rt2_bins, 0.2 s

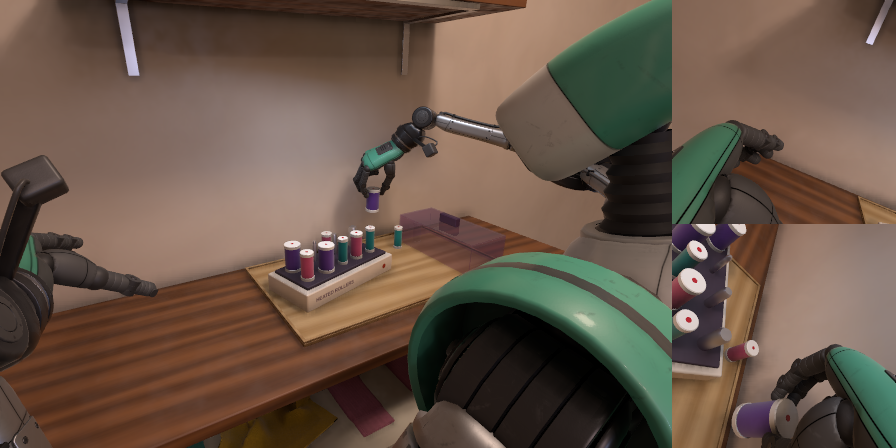R 698 -241 176, 32 -16 -93, 47 88 1, 27, tips 15 25 124, 24 67 125, 7 68 125, -10 41 57, -21 41 52. L 450 409 260, 49 -73 -48, -87 -43 -24, 96, tips 15 12 123, 21 -106 124, 4 -106 125, -13 -107 122, -28 -104 102. Base. Camera -8 452 452, 73 -59 -35, -63 -78 -1

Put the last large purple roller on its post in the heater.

0 118 160 139 129 130 133 222 128 128 128 128 128 128 128 128 128 128 129 127 128 129 127 128 128 128 128 128 128 0 128 128 128 128 128 128 128 128 128 128 128 128 128 128 128 128 128 128
